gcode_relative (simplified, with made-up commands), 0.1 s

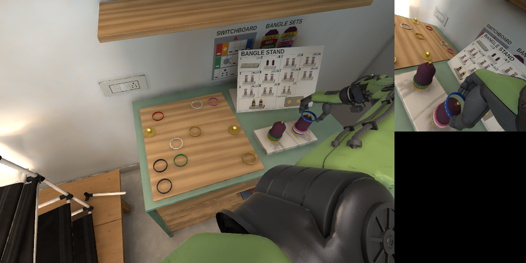R 238 -731 144, 1 0 -100, 100 8 1, 54, tips 14 12 125, 21 81 125, 4 80 126, -13 75 121. Base. Head -37 53. Camera 110 -44 708, 48 -36 -80, -60 -80 0

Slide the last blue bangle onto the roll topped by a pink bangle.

G91 G1 X0.2 Y0.8 Z-1.0 A0.0 B0.0 C0.0 S39.1
